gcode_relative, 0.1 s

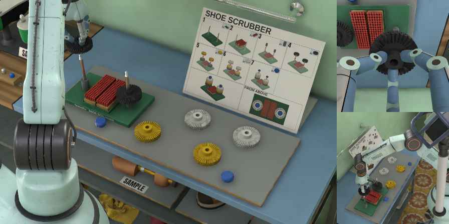R 402 402 248, 0 0 -100, 32 95 0, 23, tips 0 -18 146, 19 10 146, -16 9 146. Base. Camera -464 -836 1274, 52 52 -68, 68 -73 -4

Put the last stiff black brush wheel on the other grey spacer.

G91 G1 X-0.4 Y1.7 Z-7.2 A0.0 B0.0 C0.0 S7.8
